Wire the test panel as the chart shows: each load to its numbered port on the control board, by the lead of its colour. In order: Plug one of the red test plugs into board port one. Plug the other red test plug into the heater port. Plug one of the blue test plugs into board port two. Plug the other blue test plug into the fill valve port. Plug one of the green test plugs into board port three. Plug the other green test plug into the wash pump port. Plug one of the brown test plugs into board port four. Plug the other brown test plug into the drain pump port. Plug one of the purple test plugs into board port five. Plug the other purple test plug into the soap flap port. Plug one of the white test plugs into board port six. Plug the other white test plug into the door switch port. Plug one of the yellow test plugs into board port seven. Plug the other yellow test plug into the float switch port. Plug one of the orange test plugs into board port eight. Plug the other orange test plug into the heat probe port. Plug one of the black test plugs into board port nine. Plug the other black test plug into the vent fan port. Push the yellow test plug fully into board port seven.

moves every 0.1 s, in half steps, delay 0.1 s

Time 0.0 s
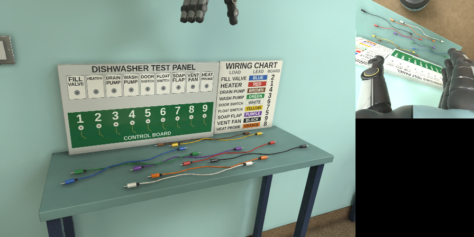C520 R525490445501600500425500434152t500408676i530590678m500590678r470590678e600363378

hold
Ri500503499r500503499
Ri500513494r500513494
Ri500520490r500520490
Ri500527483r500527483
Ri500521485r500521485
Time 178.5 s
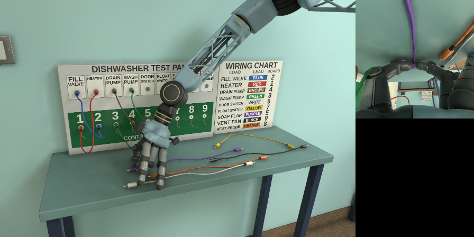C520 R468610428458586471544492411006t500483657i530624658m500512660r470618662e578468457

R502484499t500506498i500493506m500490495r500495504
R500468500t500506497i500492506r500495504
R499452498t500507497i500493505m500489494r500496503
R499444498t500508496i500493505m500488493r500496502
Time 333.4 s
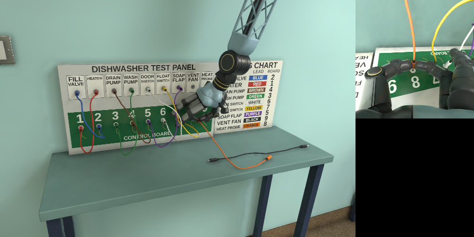C520 R519585483459587528415475454005t500483658i530593677m500511661r470593676e583417442

R495504510
R495502508
R495500508
R494498506
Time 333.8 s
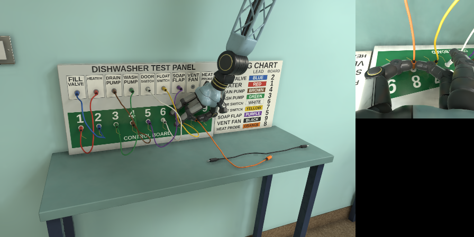C520 R518586486459587528415475454005t500483658i530593677m500511661r470594676e584418443

R493498504
R493496507t500510495i500501500m500483490r500501500
R491496508t500512494m500481488
R491496508t500513492m500479486
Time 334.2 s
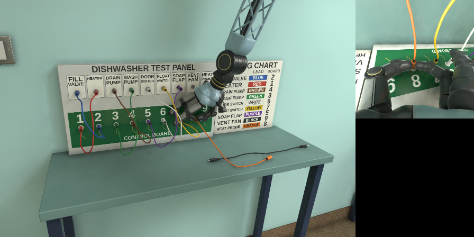C520 R518586487460587528415475454005t500482658i530594676m500511661r470594676e583418443

R493498507t500515490m500477484
Rt500517489m500475482
Rt500518489m500474481
hold
hold
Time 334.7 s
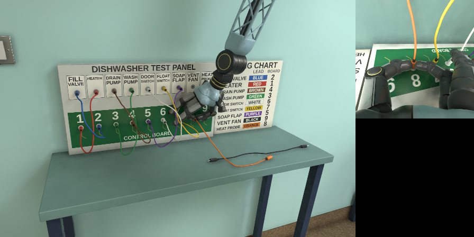C520 R517586487459587528415475454005t500482658i530594677m500511661r470595676e584419443

Rt500509495m500486492
R495498503t500500499m500499500
R496498498503502501500t500499500m500501500
R499502491506502501500t500499500
R503508482506502501500t500499500m500502500
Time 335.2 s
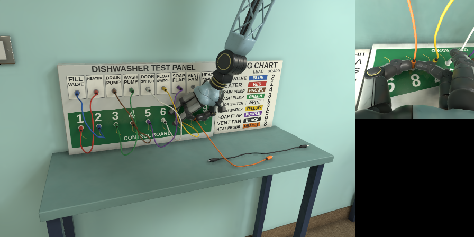C520 R517585487459587529415475454006t500482658i530594677m500511661r470594676e583418442

R506514475504500502500t500502500i500530480m500497499r500531481
R503514479505500504500t500505498i500529481m500493496r500529481
R503512486t500511494i500517489m500484490r500517489
R500508496503500501500t500516491i500496503m500477484r500495504
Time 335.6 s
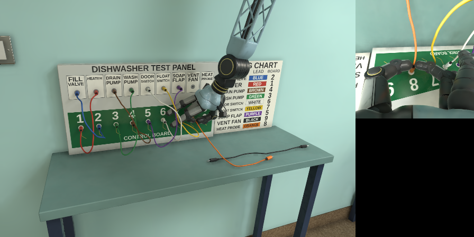C520 R518588483458585532415475453003t500483658i530616663m500509660r470616663e580419441

R500504500r500492506
R499498503t500513493i500492506m500481488r500492506
R500494504t500511494i500492505m500484490r500492505
R498494508t500509496i500492505m500486493r500492505
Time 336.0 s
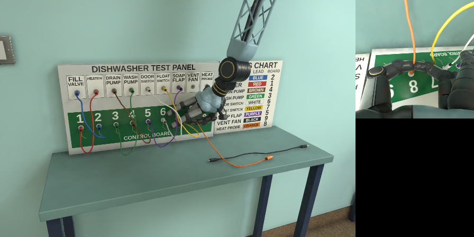C520 R518588482457584533415475453000t500487656i530612667m500505658r470612667e579420441

R497494511t500507497i500493504m500489495r500493504
R496494517t500505498i500498501m500492497r500498501
R494494520t500503499i500503498m500496498r500503498
R493494523i500507496m500496499r500507496
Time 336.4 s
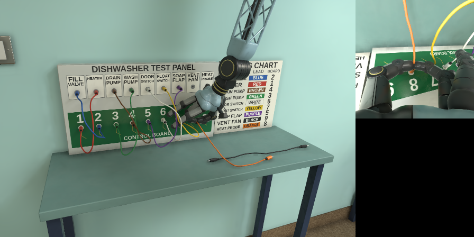C520 R518587483457584533415476453000t500486657i530605671m500506659r470605671e579419441

R493494523t500503499i500508495r500508495
Ri500507496r500507496
hold
Rt500504498m500492497
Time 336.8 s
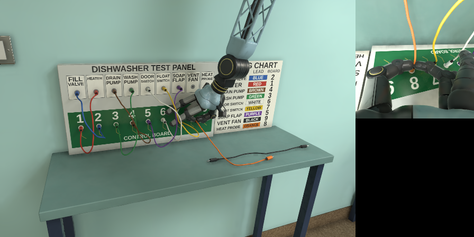C520 R517587485458584532415476453000t500486658i530615665m500508660r470614665e580419441

hold
R495498515t500505497i500501499m500491496r500500499
R496500509t500506497m500490495
R498502501i500499500m500489495r500498501
R499504498t500507496i500497502m500489494r500497502
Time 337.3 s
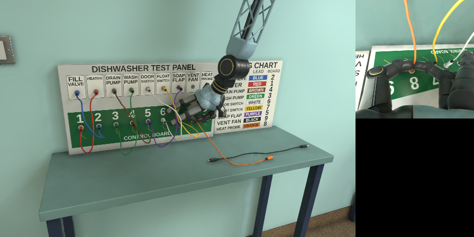C520 R517587484457584533415475453000t500486658i530615665m500508660r470614665e579419441

R499502498
R501500497t500503497i500501499m500495496r500502499
Rt500496500i500507494m500506499r500508494
Rt500491500i500511491m500513500r500511492
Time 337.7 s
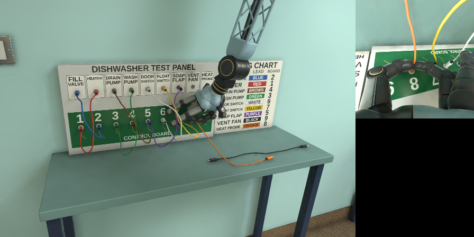C520 R518587484457584533415475453001t500485658i530615664m500509659r470615664e579419441

Rt500490501m500514501r500509492
Rt500493500
Rt500497500m500504501r500501499
hold
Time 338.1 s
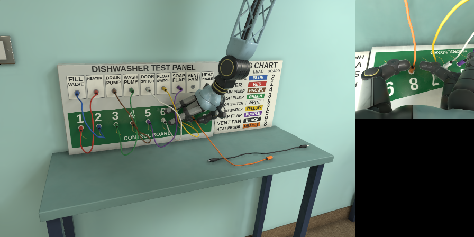C520 R518587484457584533415475453022t500476658i530624657m500522660r470621661e579419441

R503496498r500503497
R507492496499502503500r500504496
R517488494497504507500
R533486496493506511500
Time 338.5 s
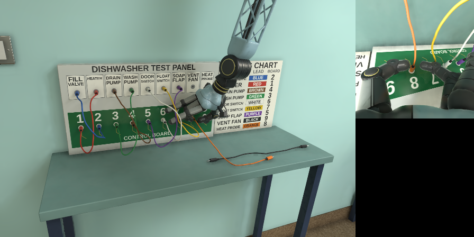C520 R519586483456584533415473454023t500476658i530624657m500522660r470621660e582418442

R555484501491506515500
R578484508492506517500e610496532
R596488510493510516500r500505496e599494523
R606496507493516511500
